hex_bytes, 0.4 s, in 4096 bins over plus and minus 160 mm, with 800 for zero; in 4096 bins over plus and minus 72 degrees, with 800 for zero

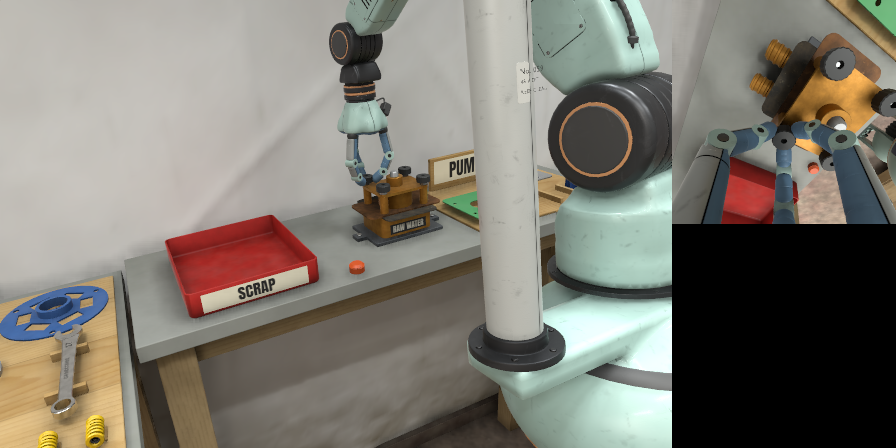R 34 301 964, 1 100 -1, 43 -2 -90, 19, tips 0 -17 146, 15 9 146, -16 9 146. Base. Camera 408, -3 38 92, 100 9 0

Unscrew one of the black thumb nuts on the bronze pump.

8008007F77FE7FB95ADA78006F987E94C8BA8CE6B68C38C5800800800
